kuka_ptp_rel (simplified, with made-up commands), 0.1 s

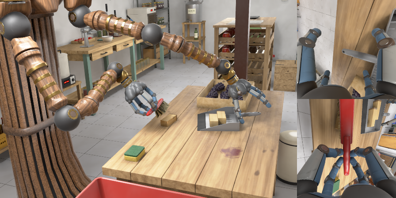R joints 19 33 -94 118 -2 -98 114, 523 158 124, 61 15 -78, 68 -60 42, 25, tips 0 -23 175, 20 5 174, 4 21 174, -21 -3 174. L joints -8 81 123 45 -83 -30 6, 1002 430 84, 55 14 -82, -38 -83 -40, 195, tips 0 110 179, 110 0 179, 0 -110 179, -109 0 179. Torso joints 427. Camera 1169 -1314 721, -39 87 -32, 92 39 -5

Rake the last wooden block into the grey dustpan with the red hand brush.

R: PTP_REL {A1 2.93, A2 0.70, A3 -3.19, A4 1.16, A5 0.82, A6 2.61, A7 -1.60}
R: GRIP(9.6)
